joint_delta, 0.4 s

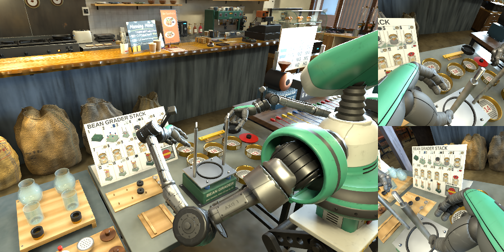R joints 61 50 -54 111 86 -46 48, 499 -13 280, -24 74 -63, 96 30 -2, 33, tips 15 23 124, 24 71 126, 6 71 126, -10 40 65, -22 39 60. L joints 30 49 -1 99 97 -79 16, 500 239 283, -24 -72 -65, -95 30 2, 36, tips 15 -21 125, 24 -72 126, 6 -72 126, -10 -40 66, -21 -39 59. Torso joints 235. Base. Camera -212 717 790, 73 -51 -45, -56 -83 1

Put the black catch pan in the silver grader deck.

R521502472428449480468500t500500500i500500500m500500499r500500500l500500500 L525521467466446491414501t500500500i500499500m500499500r500500500l500500499 B500500500
